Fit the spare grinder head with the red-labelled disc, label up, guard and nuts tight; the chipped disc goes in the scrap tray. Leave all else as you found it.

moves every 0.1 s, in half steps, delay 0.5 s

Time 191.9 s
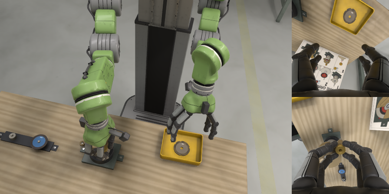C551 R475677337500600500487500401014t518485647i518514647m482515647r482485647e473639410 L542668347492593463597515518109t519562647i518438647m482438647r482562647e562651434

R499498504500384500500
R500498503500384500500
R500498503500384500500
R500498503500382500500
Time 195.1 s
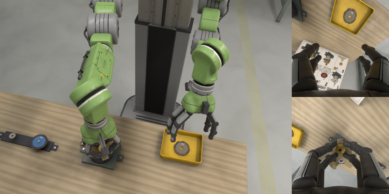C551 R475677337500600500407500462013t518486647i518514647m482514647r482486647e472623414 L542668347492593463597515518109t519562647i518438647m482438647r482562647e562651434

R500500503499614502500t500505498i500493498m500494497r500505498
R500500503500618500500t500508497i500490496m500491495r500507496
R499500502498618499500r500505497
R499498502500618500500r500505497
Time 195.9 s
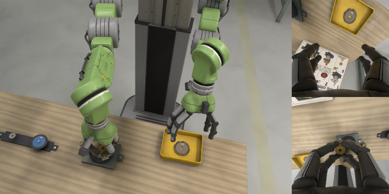C551 R475677337500600501415500553001t519491646i518508646m482507647r482495646e473628413 L542668347492593463597515518109t519562647i518438647m482438647r482562647e562651434

R498498503500616500500
R498498503500618500500
R498498503500618500500
R498498503500618500500
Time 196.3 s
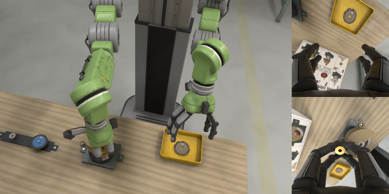C551 R475677337501600500498500600000t519492646i518508646m482507646r482494646e472632412 L542668347492593463597515518109t519562647i518438647m482438647r482562647e562651434

R498498503502618501500
R498498503502618501500
R498498503500618500500
R498498506498618499500
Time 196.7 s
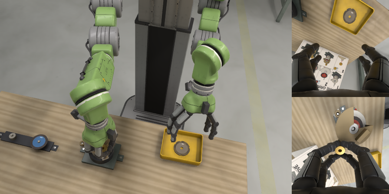C551 R475677337501600500568500574000t519492646i518508646m482506646r482494646e472635412 L543668347492593463597515518109t519562647i518438647m482438647r482562647e562651434

R498498506500618500500
R499498504500616500500
R499498504500616500500
R498498506500618500500
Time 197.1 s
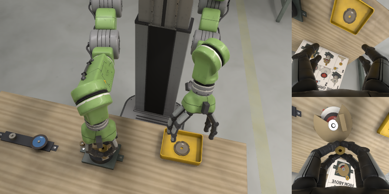C551 R475677336500600500600500494000t519492646i518508646m482506646r482494646e473637411 L543668347492593463597515518109t519562647i518438647m482438647r482562647e562651434

R499498504500618500500
R499498504500618500500
R501496506498618499500
R501498506498610499500
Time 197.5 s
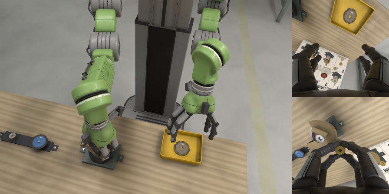C551 R475677336500600500560500420000t519492646i518508646m482507646r482494646e473639410 L542669347492593463597515518109t519562647i518438647m482438647r482562647e562651434

R499498504500568500500
R499496504500524500500
Ri500495498m500494497r500504498
Rt499503499i500496499m500495498r500503499
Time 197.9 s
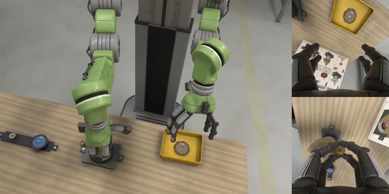C551 R475677336499600500475500403000t519492646i518508646m482507646r482494646e473640410 L542668347492593463597515518109t519562647i518438647m482438647r482562647e562651434

Ri500495499
R502498504500498500500t499501500i500498499m500498499r500501499
R502498504500496500500t499497500i500502500m500503500r500496500
R501498506500496500500t500494500i500506500m500507500r500492500
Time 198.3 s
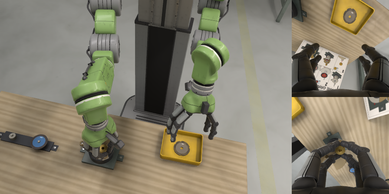C551 R475677336500600500438500421000t519492646i518508646m482507646r482494646e473640410 L542668347492593463597515518109t519562647i518438647m482438647r482562647e562651434

R499498504500488500500t500494500i500506500m500507500r500492501
R500498503500448500500t500495500i500505500m500507500r500493501
R500498503500406500500t500498501m500503501r500497501
R499498504500386500500i500501500m500501500r500499500
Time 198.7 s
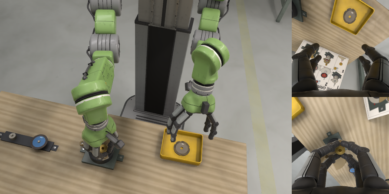C551 R475677336500600500439500420001t519492646i518509646m482508646r482493646e473640410 L542668347492593463597515518109t519562647i518438647m482438647r482562647e562651434

R498498503500382500500t500501500r500501500
R498498503500382500500i500499501m500499500r500501500
R499496504500384500500i500499500
R499498504500384500500i500499500
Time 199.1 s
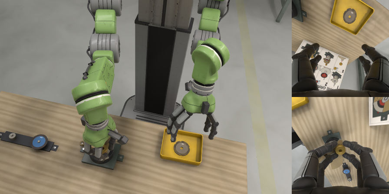C551 R475677337500600500473500404014t519485646i518515646m482515646r482485647e473640410 L542668347492593463597515518109t519562647i518438647m482438647r482562647e562651434

R500498503500382500500
R500498503500382500500
R500498503500382500500
R499498504500382500500
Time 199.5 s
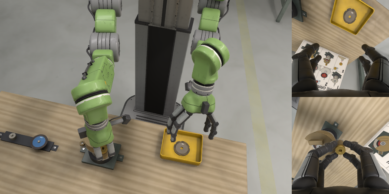C551 R475677337500600500557500418013t519486646i518515647m482515647r482486647e473639410 L542668347492593463597515518109t519562647i518438647m482438647r482562647e562651434

R498498503500384500500
R498498503500384500500
R500498503500382500500
R500498503500382500500
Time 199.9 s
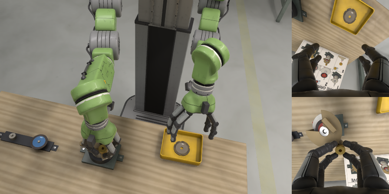C551 R475677337500600500600500503013t519486646i518514646m482514647r482486647e473637411 L542668347492593463597515518109t519562647i518438647m482438647r482562647e562651434

R500498503500384500500
R500498503498384499500
R499498504498382499500
R498498503500382500500
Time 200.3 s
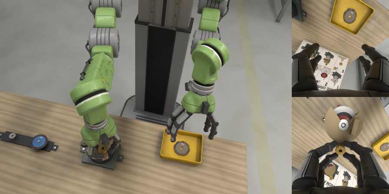C551 R475677337500600500570500572013t519486646i518514646m482514647r482486647e472634411 L542668347492593463597515518109t519562647i518438647m482438647r482562647e562651434

R500498503500382500500
R500498503500384500500
R500498503498384499500
R500498503498382499500
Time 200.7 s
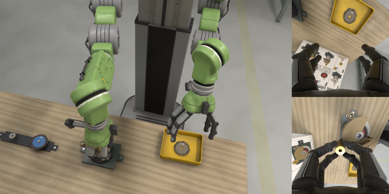C551 R475677337501600500489500599013t519486646i518514647m482514647r482486647e472631412 L542668347492593463597515518109t519562647i518438647m482438647r482562647e562651434

R498498503500382500500
R499498504500384500500
R500498503498392499500
R500498503498432499500
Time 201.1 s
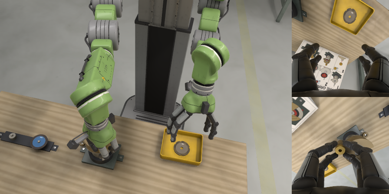C551 R475677337500600501416500555013t519486646i518514646m482514647r482486647e473627413 L542668347492593463597515518109t519562647i518438647m482438647r482562647e562651434

R499498502500474500500
hold
hold
R499498504500504500500t500502500i500497500m500497500r500503500
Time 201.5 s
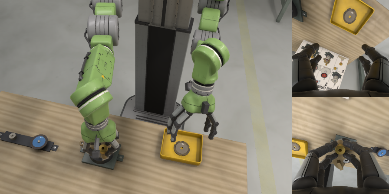C551 R475677337500600500404500473013t519486646i518514646m482514647r482486647e473624413 L542668347492593463597515518109t519562647i518438647m482438647r482562647e562651434

R499498504499506502500t500504500i500495500m500495500r500505500
Rt500504500m500494500r500505500
R500498503498512499500t500504500i500495500m500494500r500505500
R500498503498552499500t499500500i500500499m500494500r500505500
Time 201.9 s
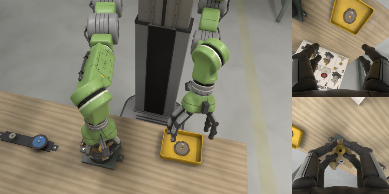C551 R475677337500600501407500462013t519486646i518514647m482514647r482486647e473623413 L542668347492593463597515518109t519562647i518438647m482438647r482562647e562651434

R499498502500594500500t500501500i500498499m500498499r500502499
R500500503500614500500t500505498i500493497m500493496r500506497
R500498503500618500500t500507497i500491497m500491495r500507496
R500498503500618500500r500507497
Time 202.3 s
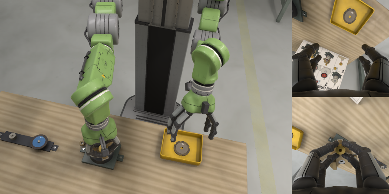C551 R475677337500600500405500467005t519490647i518511647m482509647r482491647e473624414 L542668347492593463597515518109t519562647i518438647m482438647r482562647e562651434

R500498503500618500500
R500498503500616500500
R500498503500616500500
R499498502500618500500
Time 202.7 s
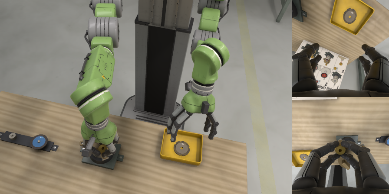C551 R475677337500600500410500543001t519491646i518508646m482507646r482493646e473627413 L542668347492593463597515518109t519562647i518438647m482438647r482562647e562651434

R499498502500618500500
R498498503500618500500
R498498503500618500500
R498498503500618500500
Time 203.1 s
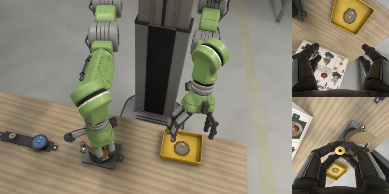C551 R475677337500600500476500597000t519492646i518507646m482507646r482494646e473631412 L542668347492593463597515518109t519562647i518438647m482438647r482562647e562651434

R498498503500618500500
R498498503500616500500
R499498504500616500500
R499498504500618500500
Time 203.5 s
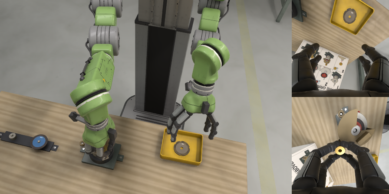C551 R475677337500600500560500580000t519492646i518507646m482507646r482494646e472634412 L543668347492593463597515518109t519562647i518438647m482438647r482562647e562651434

R499498504500618500500
R499498504500618500500
R499498504500618500500
R499498504500618500500
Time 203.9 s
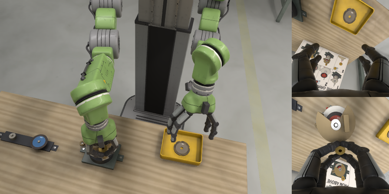C551 R475677336500600500600500505000t519492645i518507646m482507646r482494646e473637411 L543668347492593463597515518109t519562647i518438647m482438647r482562647e562651434

R499498504500616500500
R499498504498616499500
R499498504498618499500
R499498504500618500500
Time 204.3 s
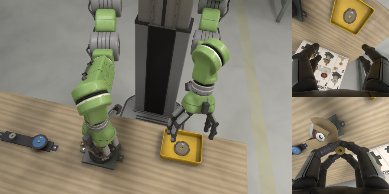C551 R475677336500600500567500426000t519492645i518507646m482507646r482494646e473639410 L542668347492593463597515518109t519562647i518438647m482438647r482562647e562651434

R499498504500610500500
R499498504500568500500
R499498504500524500500
hold
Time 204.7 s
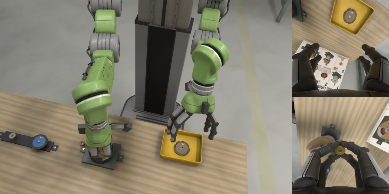C551 R475678336500600499486499401000t519492645i518507646m482507646r482494646e473640410 L542668347492593463597515518109t519562647i518438647m482438647r482562647e562651434

hold
R499498504498498499500t500503499
R499498504498496499500t500501500i500497499m500496499r500503499
R499496504500496500500t499497501i500503500m500503500r500497500
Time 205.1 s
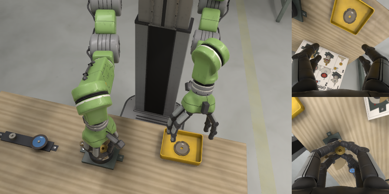C551 R475678336499600500438500421000t519492645i518507646m482507646r482494646e473640410 L542668347492593463597515518109t519562647i518438647m482438647r482562647e562651434

R501498506500488500500t499494501i500507501m500507501r500493501
R500498503500448500500t499493501i500507501m500508501r500492501
R500498503500406500500i500506501m500507501r500492501
R499498504500386500500t500498500i500503500m500503500r500496500
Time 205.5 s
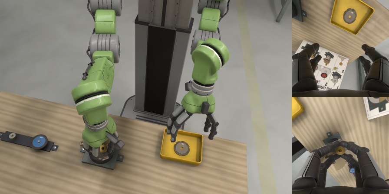C551 R475678336500600499439499421000t519492646i518507646m482507646r482494646e473640410 L542668347492593463597515518109t519562647i518438647m482438647r482562647e562651434

R499498504500382500500i500501500r500499500
R498498503500382500500t500501500i500499500m500499500r500501500
R499498504500382500500
R500496503500384500500
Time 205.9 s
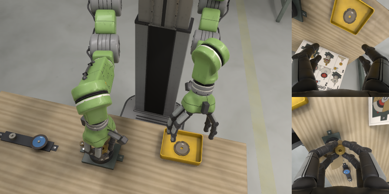C551 R475677336500600500472500404013t518485647i518514647m482514647r482486647e473640410 L542668347492593463597515518109t519562647i518438647m482438647r482562647e562651434

R500498503500384500500
R500498503500382500500
R499498504500382500500
R499498504500384500500
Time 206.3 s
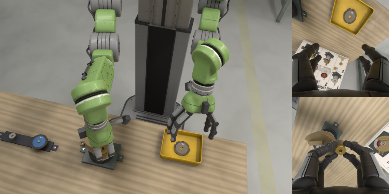C551 R475677337500600500557500418013t518486647i518515647m482514647r482485647e472639410 L542668347492593463597515518109t519562647i518438647m482438647r482562647e562651434

R499498502500384500500
R499498502500382500500
R500498503500382500500
R499498504498382499500
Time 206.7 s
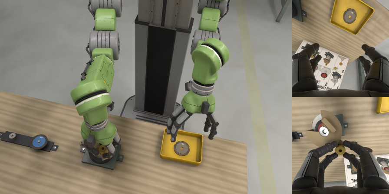C551 R475677337501600500600500491012t518486647i518514647m482514647r482486647e472637411 L542668347492593463597515518109t519562647i518438647m482438647r482562647e562651434

R499498504498382499500
R500498503499384502500
R500498503499384502500
R500498503500382500500
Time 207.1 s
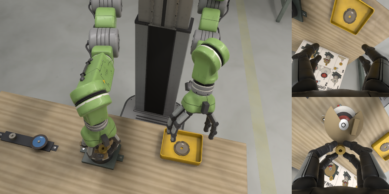C551 R475678337500600501562499579012t518486647i518514647m482514647r482486647e473634411 L542668347492593463597515518109t519562647i518438647m482438647r482562647e562651434

R499498504500382500500e498492499
R499498504500384500500
R499498502500384500500
R499498502498382499500
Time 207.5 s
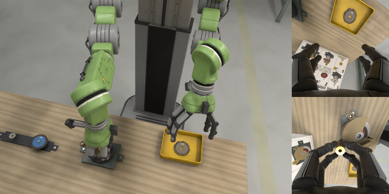C551 R475677337500600500490500599012t518486647i518514647m482514647r482486647e473631412 L542668347492593463597515518109t519562647i518438647m482438647r482562647e562651434

R500498503498382499500
R499498504500384500500
R499498504500390500500
R499498502500430500500
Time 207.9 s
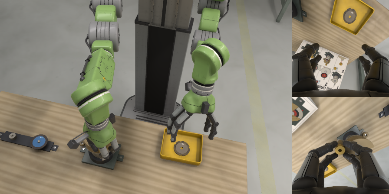C551 R475677337499600500417499556012t518486647i518514647m482514647r482486647e473629413 L542668347492593463597515518109t519562647i518438647m482438647r482562647e562651434

hold
R500498503
hold
Rt500503500i500497500m500496500r500503500
